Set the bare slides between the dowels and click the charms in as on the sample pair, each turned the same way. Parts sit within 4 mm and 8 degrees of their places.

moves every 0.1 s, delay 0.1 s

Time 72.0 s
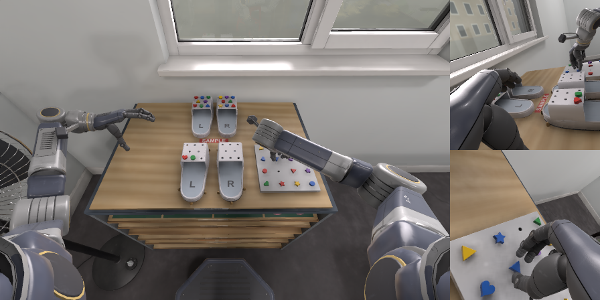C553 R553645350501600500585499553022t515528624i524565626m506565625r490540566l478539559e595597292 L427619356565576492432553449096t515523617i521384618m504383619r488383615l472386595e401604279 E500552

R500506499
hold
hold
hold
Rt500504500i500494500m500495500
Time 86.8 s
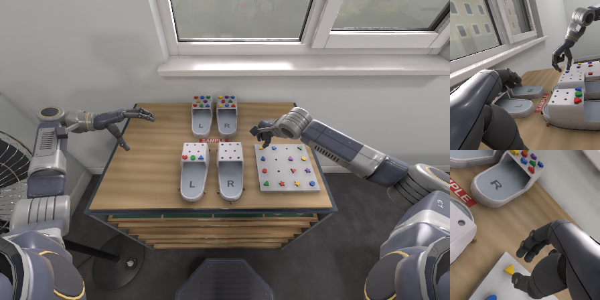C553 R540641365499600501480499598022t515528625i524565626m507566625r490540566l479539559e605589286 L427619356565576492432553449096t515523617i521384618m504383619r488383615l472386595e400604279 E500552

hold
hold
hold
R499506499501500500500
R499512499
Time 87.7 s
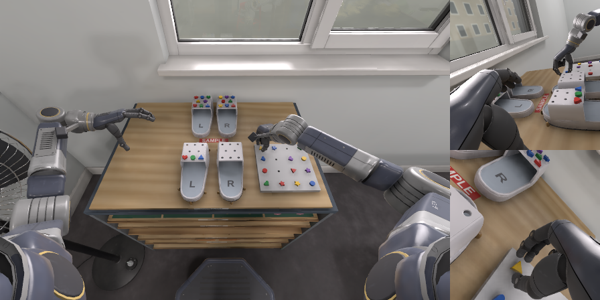C553 R539646365500600501480499598022t515528625i524565626m507566625r490540566l479539559e605592286 L427619356565576492432553449096t515523617i521384618m504383619r488383615l472386595e400604279 E500552

hold
hold
hold
Rt500505500i500495500m500496500
Rm500495500
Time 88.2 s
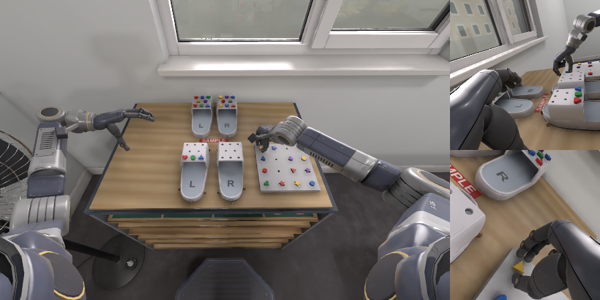C553 R539647365500600501480499598022t515528624i524565626m507566625r490540566l479539559e604592286 L427619356565576492432553449096t515523617i521384618m504383619r488383615l472386595e401604279 E500552

Rt500506500i500494500m500495500
Rt500507500i500494500m500495500
Rt500507500i500494500m500495500
Rt500507500i500494500m500495500
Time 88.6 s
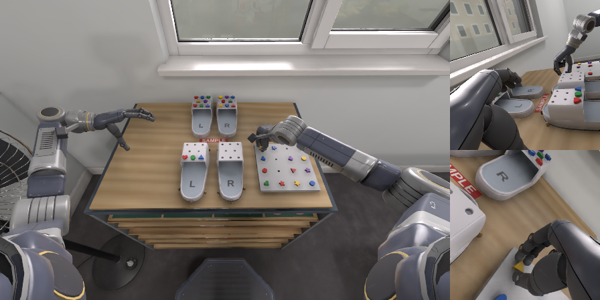C553 R539647365500600501480499598012t515532625i524558626m507559626r490540566l479539559e604592286 L427619356565576492432553449096t515523617i521384618m504383619r488383615l472386595e401604279 E500552

Rt500508499i500494500m500494500
Rt500504499m500494500
Rt501508498i499497499m500498499r500500499l500500499
Ri499498498r500500498l500500498
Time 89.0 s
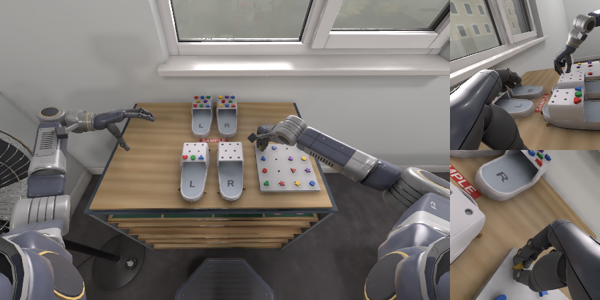C553 R539647365500600501480499598005t515534626i524553626m507555627r490540566l479539559e604592286 L427619356565576492432553449096t515523617i521384618m504383619r488383615l472386595e401604279 E500552

R501502499r500500497
R501498499l501500498
R500494499
R500494499
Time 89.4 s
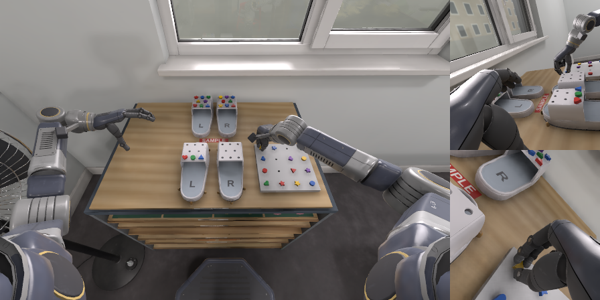C553 R539646365500600501480499598005t515535625i524554626m507556626r490540563l479539557e604592286 L427619356565576492432553449096t515523617i521384618m504383619r488383615l472386595e400604279 E500552

hold
Rt501506498m499497498r500501499l500501499
hold
R500498500
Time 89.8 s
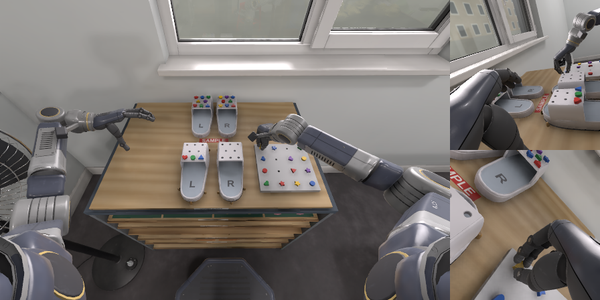C553 R539645365500600501480499598004t515536625i524554626m506556626r490541562l479540556e604592286 L427618356565576492432553449096t515523617i521384618m504383619r488383615l472386595e400604279 E500552

R500494500
R501489499
R501482499
R499475499e502487505
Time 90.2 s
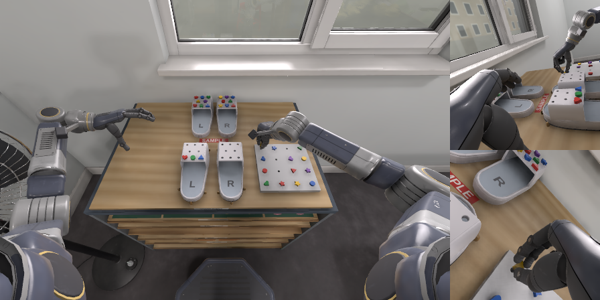C553 R539642365500600501480499598004t515536625i524555626m506555625r490541562l479540556e605591286 L427619356565576492432553449096t515523617i521384618m504383619r488383615l472386595e400604279 E500552

R494467498500501500500e500483509
R487463496500503500500e495482514
R473470494500504500500e487486520
R461480492500504500500e477491525
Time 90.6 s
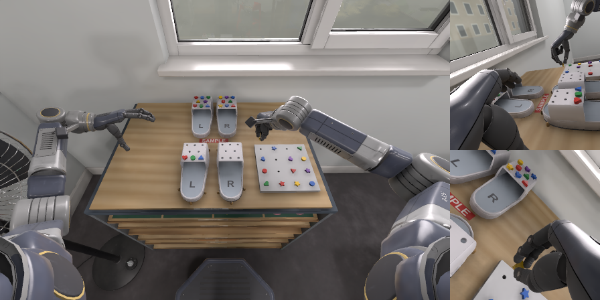C553 R535628364500600502483498599004t515536625i524555626m506555625r490541562l479540556e605584290 L427619356565576492432553449096t515523617i521384618m504383619r488383615l472386595e400604279 E500552

R454490491500504500500e471495526
R453496490500504500500e465497526
R453499490500504500500e462499524
R452499490500504500500e460499522
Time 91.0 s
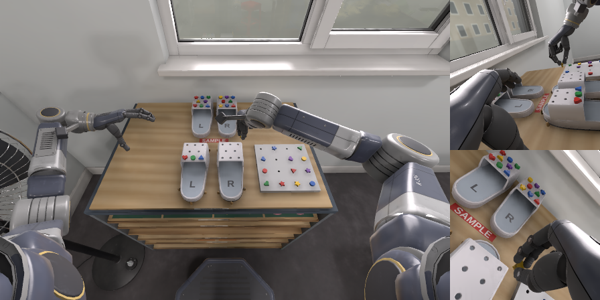C553 R515624360500600501489499599004t515536625i524555626m506555625r490541562l479540556e593581301 L427619356565576492432553449096t515523617i521384618m504383619r488383615l472386595e401604279 E500552

R452499490500504500500e457498520
R453499490501504500500e456498517
R453499490501504500500e453497514
R453499490500504501500e454498510
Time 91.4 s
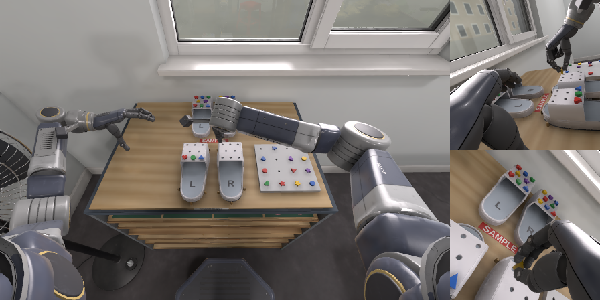C553 R494624356501600502495498600004t515536625i524555626m506555625r490541562l479540556e575580309 L427619356565576492432553449096t515523617i521384618m504383619r488383615l472386595e401604279 E500552

R454499490500503501500e454497507
R458500491500503500500e456497504
R466501492e464498501
R475503494e474499499
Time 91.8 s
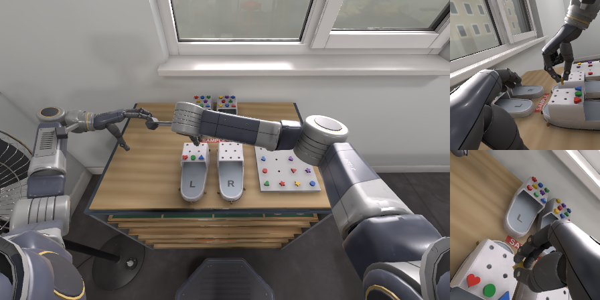C553 R474624353501600501500499600004t515536625i524555626m506555625r490541562l479540556e555579313 L427619356565576492432553449096t515523617i521384618m504383619r488383615l472386595e401604279 E500552

R484506496
R492508497
R498505498
hold
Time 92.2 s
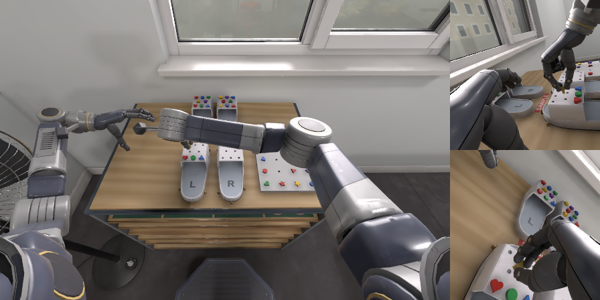C553 R468627351501600501500499600004t515536625i524555626m506555625r490541562l479540556e547580312 L427619356565576492432553449096t515523617i521384618m504383619r488383615l472386595e401604279 E500552

hold
R501505498500498500500
R502511498500496500500
R502511498
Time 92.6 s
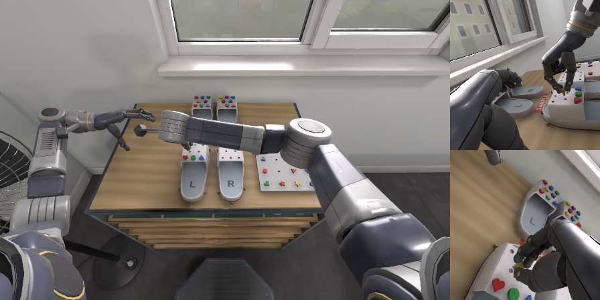C553 R468629351500600501498499600004t515536625i524555626m506555625r490541562l479540556e547580312 L427619356565576492432553449096t515523617i521384618m504383619r488383615l472386595e401604279 E500552

R502508499
R501506499
R501506499
hold
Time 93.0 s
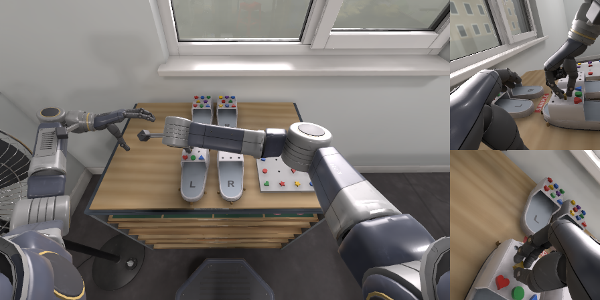C553 R468633351500600501497499600004t515536625i524555626m506555625r490541562l479540556e548583312 L427619356565576492432553449096t515523617i521384618m504383619r488383615l472386595e401604279 E500552

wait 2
Rt500504499i499498499m501500500
Rt500500499i499502499m500503500r500500502l500500501
Rt500496500i500507500m500507501r500499503l500500502
Rt500494500i500508500m500508501r500499503
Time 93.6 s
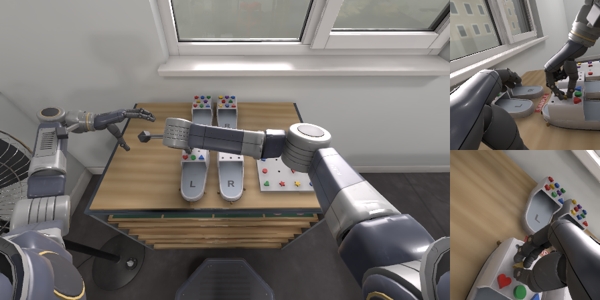C553 R468634351500600501497499600005t515536625i524556626m506556625r490541562l479540556e548583312 L427619356565576492432553449096t515523617i521384618m504383619r488383615l472386595e401604279 E500552

Rt500494500i500507500m500507501r500500502l500500502
Rt500497500i500503500m500503500
Rr500500501l500499501
hold
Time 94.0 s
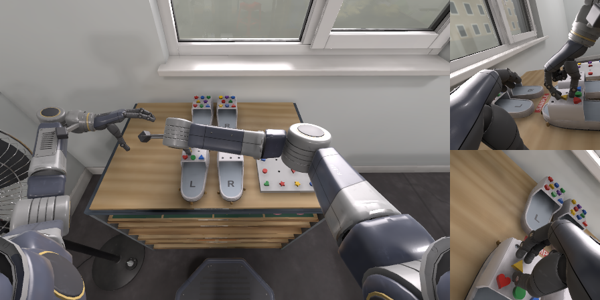C553 R468634351500600501497499600019t515530625i524564625m506564625r490540566l478540559e548583311 L427619356565576492432553449096t515523617i521384618m504383619r488383615l472386595e401604279 E500552

hold
Rl501500501
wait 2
R500501500500506501500
R500502501500512501500
R500501500500510500500
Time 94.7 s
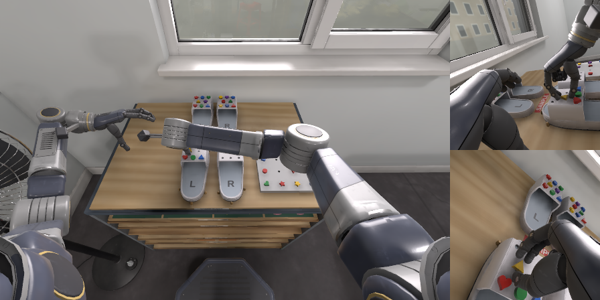C553 R468634351500600501503499600019t515530625i524563625m506564625r490540566l479539560e547583311 L427619356565576492432553449096t515523617i521384618m504383619r488383615l472386595e401604279 E500552

hold
hold
hold
Rt501506500i500495500m500495500
hold
